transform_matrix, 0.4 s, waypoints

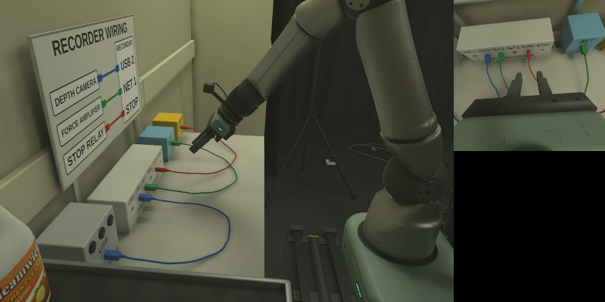R 535 -206 135, 69 0 -73, 0 -100 0, 31. Base. Camera 367 643 537, 9 -90 -44, -99 -10 2
matrix: 0.726 0.002 0.688 0.535 0.004 -1.000 -0.001 -0.206 0.688 0.003 -0.726 0.135; gripper: 0.031
base: 0.000 0.000 0.000

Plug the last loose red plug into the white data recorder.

done
